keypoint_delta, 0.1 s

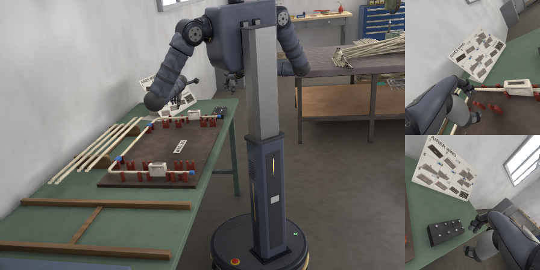R 104 589 2129, -11 97 23, -44 -26 86, 34, tips 15 22 124, 24 71 126, 6 72 125, -10 40 66, -22 40 59. L -216 590 1965, -12 97 23, 44 26 -86, 38, tips 15 -21 124, 24 -73 126, 6 -74 125, -10 -40 66, -21 -39 59. Base. Camera 1562, -4 37 93, 99 11 0

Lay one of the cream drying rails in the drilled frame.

R501500501501502496497499503t500500500m500500500l500500500 L501500501501501496497499504t500500500i500500500r500500500l500500500 B482499556
